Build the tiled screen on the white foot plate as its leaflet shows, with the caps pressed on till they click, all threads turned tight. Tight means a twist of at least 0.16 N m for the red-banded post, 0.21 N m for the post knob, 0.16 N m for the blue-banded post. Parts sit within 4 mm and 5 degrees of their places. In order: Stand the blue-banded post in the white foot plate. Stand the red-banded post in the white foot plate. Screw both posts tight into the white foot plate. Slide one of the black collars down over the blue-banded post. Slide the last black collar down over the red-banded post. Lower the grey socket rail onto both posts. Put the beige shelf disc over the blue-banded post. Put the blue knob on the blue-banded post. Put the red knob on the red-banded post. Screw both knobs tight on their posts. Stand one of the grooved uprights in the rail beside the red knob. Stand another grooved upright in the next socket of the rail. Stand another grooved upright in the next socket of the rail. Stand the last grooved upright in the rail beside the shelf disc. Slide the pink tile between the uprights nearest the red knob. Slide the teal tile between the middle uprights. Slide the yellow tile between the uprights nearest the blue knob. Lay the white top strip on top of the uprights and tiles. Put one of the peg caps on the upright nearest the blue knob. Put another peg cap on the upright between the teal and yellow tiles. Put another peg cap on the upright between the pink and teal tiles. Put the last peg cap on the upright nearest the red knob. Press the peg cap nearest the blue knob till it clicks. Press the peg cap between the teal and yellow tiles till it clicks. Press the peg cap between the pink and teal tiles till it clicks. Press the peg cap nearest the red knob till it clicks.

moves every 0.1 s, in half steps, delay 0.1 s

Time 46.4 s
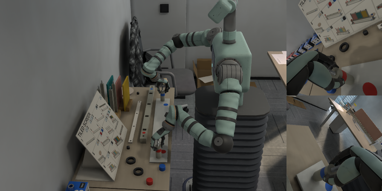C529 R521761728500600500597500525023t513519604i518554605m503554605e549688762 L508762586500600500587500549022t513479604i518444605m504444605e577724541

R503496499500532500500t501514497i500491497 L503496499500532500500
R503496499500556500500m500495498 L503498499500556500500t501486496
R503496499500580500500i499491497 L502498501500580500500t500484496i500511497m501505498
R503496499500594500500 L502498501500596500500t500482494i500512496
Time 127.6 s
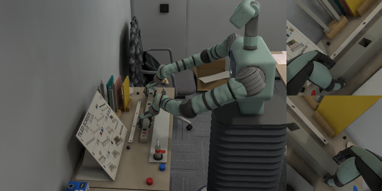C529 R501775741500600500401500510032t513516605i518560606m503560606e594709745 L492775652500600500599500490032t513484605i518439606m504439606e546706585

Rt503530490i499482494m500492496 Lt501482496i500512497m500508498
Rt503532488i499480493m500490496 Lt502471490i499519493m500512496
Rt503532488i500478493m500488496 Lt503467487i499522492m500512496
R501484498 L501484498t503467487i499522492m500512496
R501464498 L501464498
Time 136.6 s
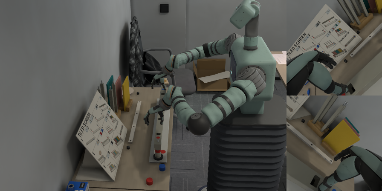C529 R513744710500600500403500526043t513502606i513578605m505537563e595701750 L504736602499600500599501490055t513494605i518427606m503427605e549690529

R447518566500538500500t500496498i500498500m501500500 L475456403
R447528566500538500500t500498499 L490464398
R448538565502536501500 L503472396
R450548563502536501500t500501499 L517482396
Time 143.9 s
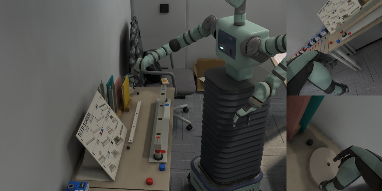C529 R464770764500600500406500534040t513503604i513575605m505537562e546710798 L608731584500600500594500533055t513494605i518427606m503427605e676631603

R502534501
R502518501
hold
hold
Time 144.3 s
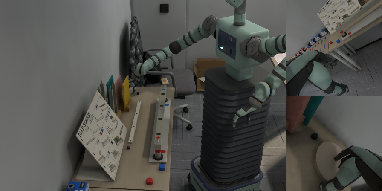C529 R464777764500600500406500534041t513503604i513575605m505537562e547712794 L608731584500600500594500533055t513494605i518427606m503427605e676631603

hold
Ri505488500m499497503
Ri505487500
Ri504488500m500498504
Rm500498504
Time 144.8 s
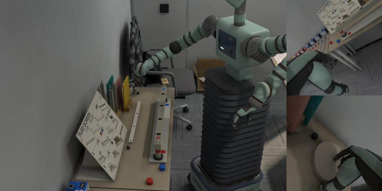C529 R464778764499600501406499534036t513503604i516569605m505535565e547712794 L608731584500600500594500533055t513494605i518427606m503427605e676631602

Rt500503501i501494500m500498504
Rt500505501i501493499m500498504
Ri501492499m500499505
Ri501492499m500499505
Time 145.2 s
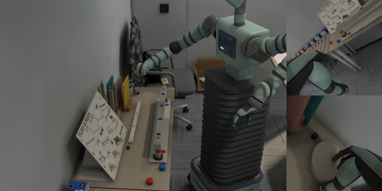C529 R464778764500600500406500534036t513500604i518565605m505532570e547712794 L609731584500600500594500533055t513494605i518427606m503427605e676631602

Ri501492499m500499505
Rt502506501i501492499m500499505
hold
hold
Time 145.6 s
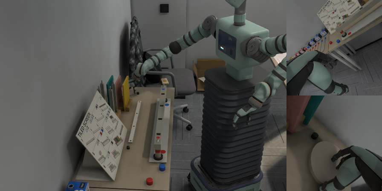C529 R464778764500600500406500534035t512500604i520564605m505531576e547712794 L608731584500600500594500533055t513494605i518427606m503427605e676631602

R502476501
R503448502
R507420497
R514402490500496500500e495470535
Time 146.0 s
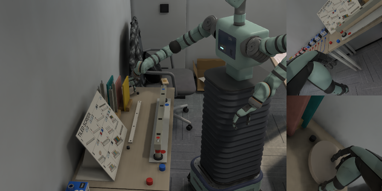C529 R464773764500600500406500534035t513499604i521563605m505531578e547711797 L608731584500600500594500533055t513494605i518427606m503427605e676631603

R523396481500492500500e495468535
R529394476500490500500e496470530
R531394472498488499500
R532396471498488499500
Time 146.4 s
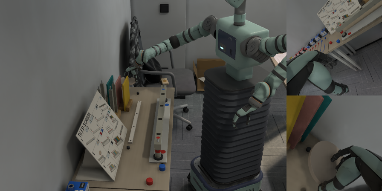C529 R469751760499600500405499530035t513499604i521563605m505531578e546705804 L608731584500600500594500533055t513494605i518427606m503427605e676631603

R535398470501488498500
R540400466501486498500
R548408457500484500500
R558420449500480500500
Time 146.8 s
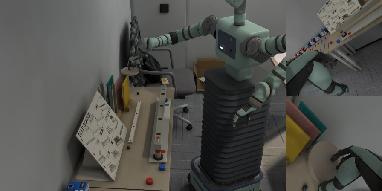C529 R476729752500600500402500520035t513499604i521563605m505531578e544698807 L608731584500600500594500533055t513494605i518427606m503427605e676631603

R567436440498476499500
R573456435499474497500
R579476429501472498500
R581492426500470500500
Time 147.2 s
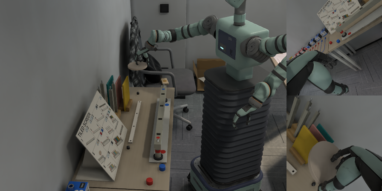C529 R490716740500600500400500503035t513499604i521563605m505531578e541695805 L608731584500600500594500533055t513494605i518427606m503427605e676631603

R580506427498470499500
R579518429499470497500
R575532431499472497500
R573544435498474499500
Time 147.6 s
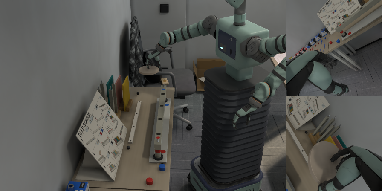C529 R508717723499600501402500480035t513499604i521563605m505531578e539697798 L608731584500600500594500533055t513494605i518427606m503427605e676631603

R567558440498476499500
R558566449498480499500
R544568463498484499500
R529564480500490500500
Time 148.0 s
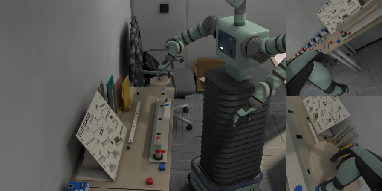C529 R522730709500600500407500463035t513499604i521563605m505531578e542707790 L608731583500600500594500533055t513494605i518427606m503427605e676631603

R514556492
R504546500497498501500
R501524503
R501504503
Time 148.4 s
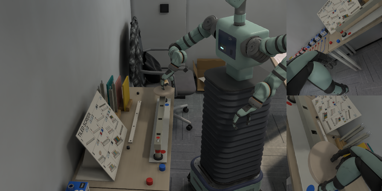C529 R526744706500600500409500459035t513499604i521563605m505531578e547714790 L608731583500600500594500533055t513494605i518427606m503427605e676631603

R502498501500500500500
hold
R502498504
R502506513500500504500
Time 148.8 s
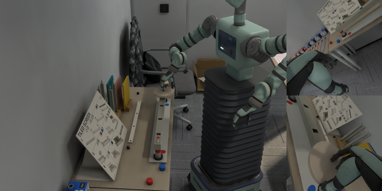C529 R526745706500600500409500459035t513499604i521563605m505531578e547714790 L608731584500600500594500533055t513494605i518427606m503427605e676631603

R501516522500500507500
R503518518499500506500
R501514510
hold
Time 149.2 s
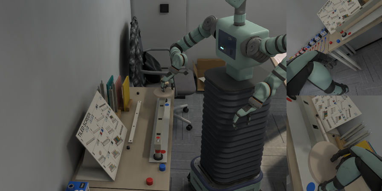C529 R526748709496600500409496458035t513499604i521563605m505531578e549715793 L608731584500600500594500533055t513494605i518427606m503427605e676631603

R501500503
hold
hold
Rt499494500i496499500m500501506
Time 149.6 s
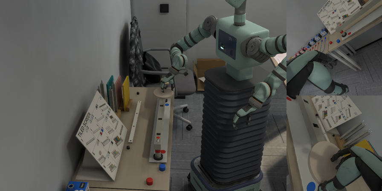C529 R526749709496600500409496459035t513499604i521563605m505531578e549716794 L609731583500600500594500533055t513494605i518427606m503427605e676631602

Rt498493499i494500500m499508510
Rt498495499m499509510
Rt498491497i494501500m500510510
Rt500494498i497501500m500511509
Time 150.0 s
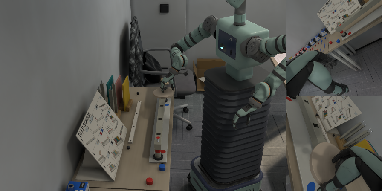C529 R526749709496600500409496458044t512493604i516563605m504536587e549716794 L608731583500600500594500533055t513494605i518427606m503427605e676631602

Rt500497499i500502500m500512508
Ri505502501m500513507
Ri505502501m500513506
R502498501i506501500m499513505
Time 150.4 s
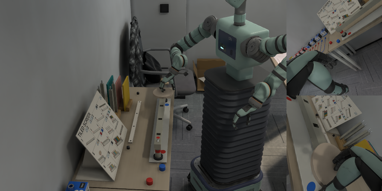C529 R526749709496600500409496459056t511488602i515564605m504550597e549716794 L608731584500600500594500533055t513494605i518427606m503427605e676631602

Ri505499500m499514505
Ri504497499m498515504
Ri501495499m498515504
Ri497493498m499512504
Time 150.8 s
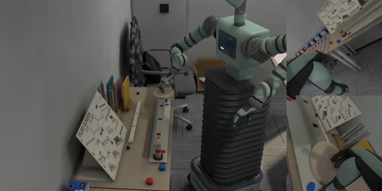C529 R526749709496600500409496459060t511489603i521565606m504557599e549716794 L609731584500600500594500533055t513494605i518427606m503427605e676631602

Ri494491498m500506503 L500498504t500497500i500502500m500503500
Ri495490498m501500503 L493506515505506503500t500492500i500508500m500505500
Ri495489498m502494503 L485516528510514506500t500495500i500509500m500505500
Ri496491499m502492502 L478524540515522509500t500496500i500504500m500505500
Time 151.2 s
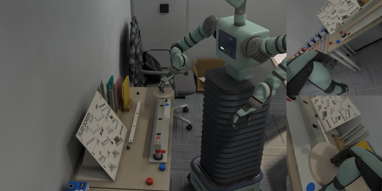C529 R526748709495600499409495459061t511489603i517562605m503563601e549716793 L608732585499600502595500532049t513492605i518430606m503429605e676632602

Ri498495501m502492502 L472530549520526510500t500496500i500503500m500505500
Ri501502502 L469534554521526511500m500505500
Ri505510502m500502503 L469534554520526513500t500501500m500501500
Ri506514501m499509504 L468530556518528516500t500492499i500507499m500503499
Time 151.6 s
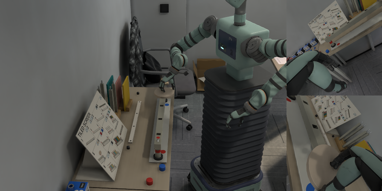C529 R526748709495600499409495458053t511489603i515555605m505554601e549716794 L602739595493598517599504514038t513486605i518436606m503436605e674641596

R502504504i506512500m497515504 L469526558519528519500t500498500i500501500m500501500
R501504503i507512500m495515504 L466524559518524520500t500493499i500504499m500503499
R499502502i505512499m494515503 L463522557518524520500t500502500i500497500m500499500
R497500501i501510499m495514502 L463520557517524522500m500499500
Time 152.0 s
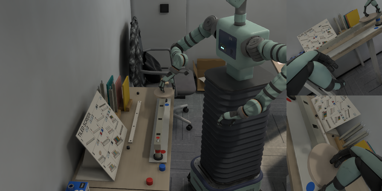C529 R526748709495600499409495459062t511489603i520565605m503561603e549716794 L594746608485593533598518495031t513483604i518439605m503438605e664650590

R498498499i497505500m498510503 L464518558516522524500
R500494500i493496500m503502503 L465514561515520526500
R501488503i494495501m506493503 L467510562514518527500e450550490
R501470506m506491502 L467508562515516528500
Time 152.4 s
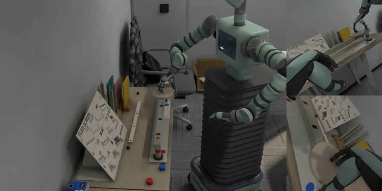C529 R526747709495600500409496459070t511489603i518571605m500571606e549715793 L585750621476584548591537482035t513484604i518437605m503437605e653661586

R498452508m503490499 L466508563514516530500
R480446518t500501501m500496498 L466506563513514532500
R458446530m499499498 L466504563513510532500
R443446543501500498500i500501500m499502499 L466502563512506533500
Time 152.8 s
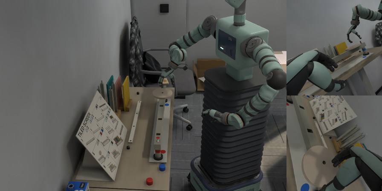C529 R524739711496600499409496458063t511489603i515567606m505562606e546712794 L577752635464571560578559477035t513484604i518437605m503437605e642673585

R434446551 L464502562511504535500
R433450555m499501500 L463500564511502535500
R436452562 L465500565511498535500e467572527
R444456571500500500500 L465500565511494535500
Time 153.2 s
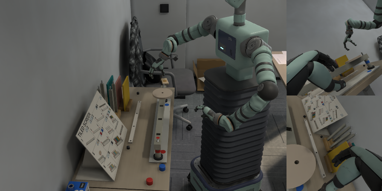C529 R510728721497600500409497458063t511490603i515568606m504563605e543702803 L568753649450554568558579480035t513484604i518437605m503437605e636690589

R453466579 L465498565510492534500
R464476588 L465498565508488533500
R476486596499502497500 L464498567508486533500
R498496598 L465496568507482530500
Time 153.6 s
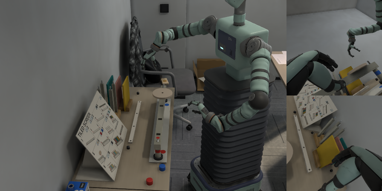C529 R498720738497600500409497458063t511490603i515568606m503563605e547693816 L559752663434533568536593490035t513484604i518437605m503437605e630707597

R518502596 L465496568505478529500
R539508590 L467498569503474525500e484566572
R554512580501500498500 L468498572502472523500
R566512569e578452557 L469498573502472520500
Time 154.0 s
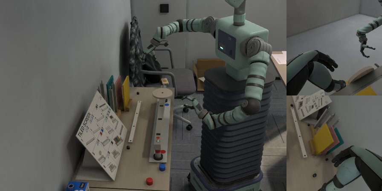C529 R501721759498600499409498459063t511490603i515568606m503563605e561684833 L550752679419513557515599498035t513484604i518437605m503437605e626723612

R570512555e573454545 L473496570499472516500
R559510538501500498500e557460530 L480496556499476513500
R544508525e539474517 L488498539499482509500
R524502510e521492508 L493498519499490502500
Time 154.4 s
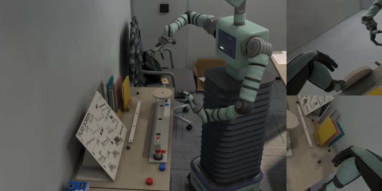C529 R515724772499600500409499458063t511490603i515568606m503563605e577674844 L543751693408501539501600500035t513484604i518437605m503437605e624734631

R509498501501500498500e507498504
hold
hold
hold
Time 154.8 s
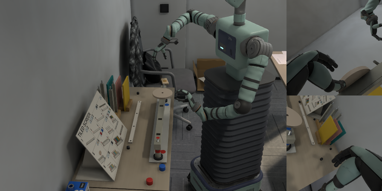C529 R518725774500600500409500458063t511490603i515568606m503563605e580673845 L542751696406500535500600500035t513484604i518437605m503437605e624736634

hold
hold
L505498496
R504496498
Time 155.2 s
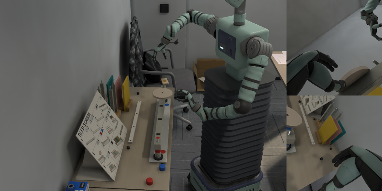C529 R518725774500600500409500458063t511490603i515568606m503563605e580673845 L542751696406500535500600500035t513484604i518437605m503437605e624736634

hold
hold
L478498510
L456498518
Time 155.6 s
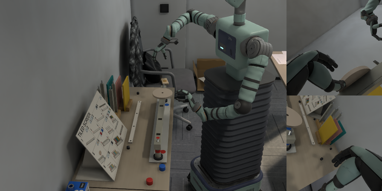C529 R518725774500600500409500458063t511490603i515568606m503563605e580673845 L541751695406500535500600500035t513484604i518437605m503437605e624736633

L456498518
L466496514
L483496508
hold
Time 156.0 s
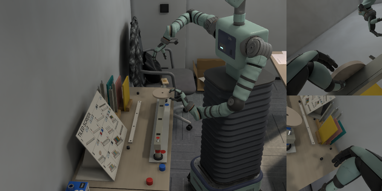C529 R518725774500600500409500458063t511490603i515568606m503563605e580673845 L532751699406500535500600500035t513484604i518437605m503437605e617735640

hold
hold
Lt500497500i500502500m500502500
Lt500495500i500504500m500504500
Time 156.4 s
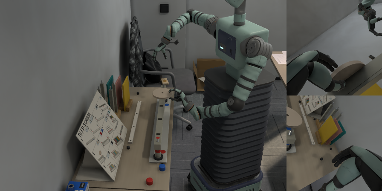C529 R518725774500600500409500458063t511490603i515568606m503563605e580672845 L532751699406500535500600500035t513484604i518437605m503437605e616735641

Lt500495500i500504500m500504500
Lt500496500i500504500m500505500
Lt500496500i500504500m500504500
Lt500496500i500504500m500504500
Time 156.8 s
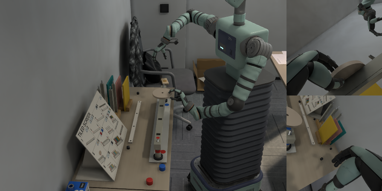C529 R518725774500600500409500458063t511490603i515568606m503563605e580673845 L532751699406500535500600500025t513479604i518442605m503442605e616735641

Lt500496500i500504500m500505500
Lt500496500i500504500
Lt500496500i500504500m500505500
Lt500496500i500505500m500505500
